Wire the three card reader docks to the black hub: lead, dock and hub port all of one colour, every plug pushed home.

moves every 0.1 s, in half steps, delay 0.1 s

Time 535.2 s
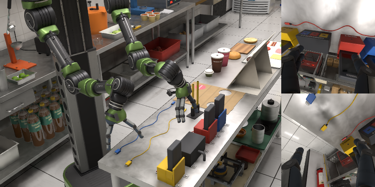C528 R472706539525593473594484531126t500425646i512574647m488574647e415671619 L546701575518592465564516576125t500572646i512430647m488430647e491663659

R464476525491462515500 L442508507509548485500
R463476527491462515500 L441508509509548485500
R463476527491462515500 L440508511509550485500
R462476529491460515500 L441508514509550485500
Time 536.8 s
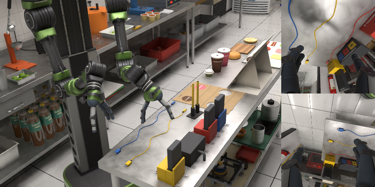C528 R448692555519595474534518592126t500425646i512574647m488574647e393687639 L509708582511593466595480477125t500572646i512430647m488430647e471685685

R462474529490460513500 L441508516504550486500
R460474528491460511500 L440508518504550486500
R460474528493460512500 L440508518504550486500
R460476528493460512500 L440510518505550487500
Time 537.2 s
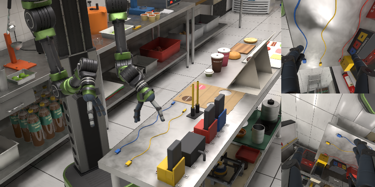C528 R442688560519595473512525596126t500425646i512574647m488574647e388689643 L499709584509593466583474451125t500572646i512430647m488430647e468688692

R464476525493464512500 L444510516505548487500
R468480523494468510500 L447508515504546489500
R474482520495472509500 L455506513503540490500
R479486515496478507500 L465506512502532492500
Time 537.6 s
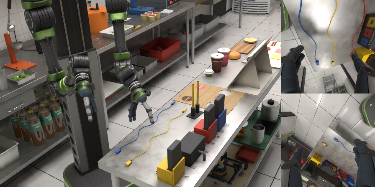C528 R437685563518595474491528596126t500425646i512574647m488574647e383691647 L491711586507594466565470430125t500572646i512430647m488430647e466689699

R487490511497484505500 L479504508501520494500
R493494508 L487502506
hold
hold
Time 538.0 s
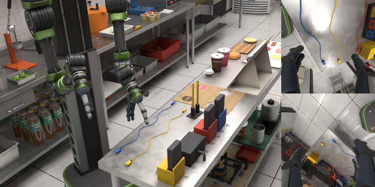C528 R435683565517595474482529594126t500425646i512574647m488574647e381691648 L487712587506594467556469423125t500572646i512430647m488430647e466690702

L499498502
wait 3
R500498504
L500496504
hold
hold
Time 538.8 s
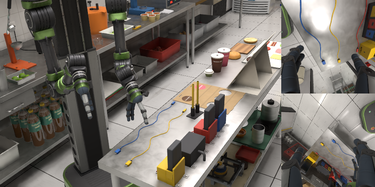C528 R435683565517595474482529594126t500425646i512574647m488574647e381691648 L487711587506594467556469423125t500572646i512430647m488430647e465690702

hold
hold
B501498501
B504492505
B509482511
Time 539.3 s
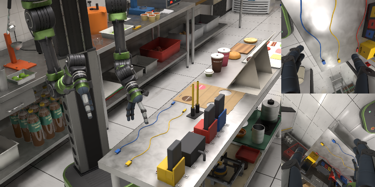C528 R435683565517595474482529594126t500425646i512574647m488574647e381691648 L487711587506594466556469423125t500572646i512430647m488430647e465690702

B514473517
R492502493 B519464523
B522457527
B526451531
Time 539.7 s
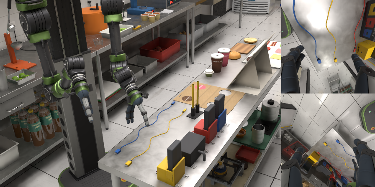C528 R436683554519595475477529593126t500425646i512574647m488574647e378691636 L487711580508594467561469427125t500572646i512430647m488430647e460690694

B528446534
B530443536
B531441538
B533441538
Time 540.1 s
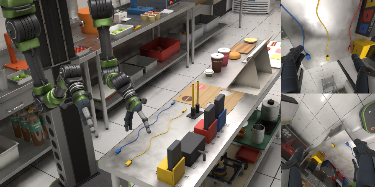C528 R439683534521595477467529590126t500425646i512574647m488574647e374691611 L487711565512594468568469433125t500572646i512430647m488430647e449690676

B532441538
B530443536
B528447534
B525452530
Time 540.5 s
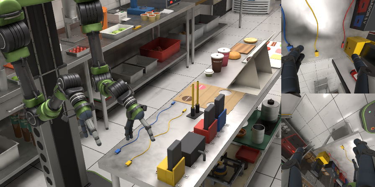C528 R446683513524595480457529586126t500425646i512574647m488574647e372691582 L490711549515594470575469441125t500572646i512430647m488430647e439690656

B522459526
B518466522
B513474517
B508483511
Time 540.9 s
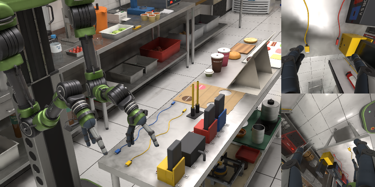C528 R451683499525595482451529582126t500425646i512574647m488574647e373691561 L493711538517594471579469447125t500572646i512430647m488430647e434690640

B504492505
hold
hold
hold
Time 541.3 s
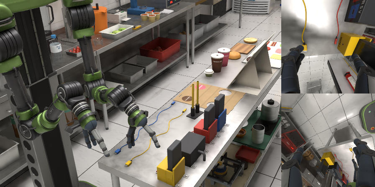C528 R452683498526595482450529581126t500425646i512574647m488574647e373691556 L493711537518594471580469448125t500572646i512430647m488430647e432690636

hold
hold
R498500499 L498502499509500505500
L499504502517500510500
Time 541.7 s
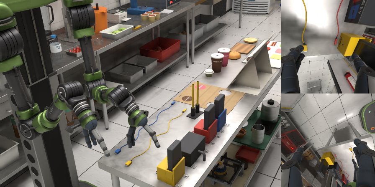C528 R453683497526595482450529581126t500425646i512574647m488574647e373691556 L493711537518594471580469448125t500572646i512430647m488430647e432690636

L499510502527500516500
L499518502534500521500
L497538501538500523500
L498558503536500522500
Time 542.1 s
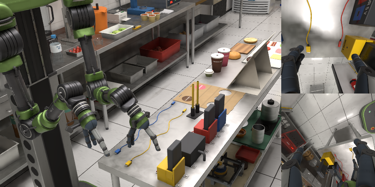C528 R452683498526595482450529581126t500425646i512574647m488574647e373691556 L493714537509598485582484445125t500572646i512430647m488430647e436688630

L498570503527500516500
L501568503
L501550503
hold
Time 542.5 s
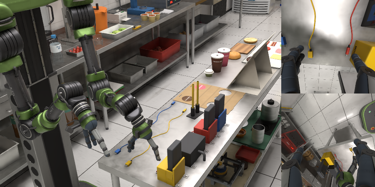C528 R453683497526595482450529581126t500425646i512574647m488574647e373691556 L493724538501600500583499444125t500572646i512430647m488430647e439686623

hold
hold
hold
hold
L511514493503502507500
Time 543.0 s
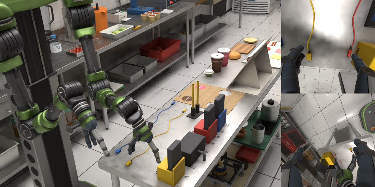C528 R452683498526595482450529581126t500425646i512574647m488574647e373691556 L493727538500600500583500444125t500572646i512430647m488430647e439686623

L522530487507504511500
L524538487
L516538489
L508528495
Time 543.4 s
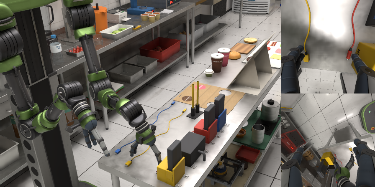C528 R452683498526595482450529581126t500425646i512574647m488574647e373691556 L495730536496600503582505443125t500572646i512430647m488430647e442684620

L503518499t500497500i500502500m500502500
L497510505t500490503i500507502m500507502
L493504508t500485504i500511503m500511503
L490502508t500491503i500507502m500507502
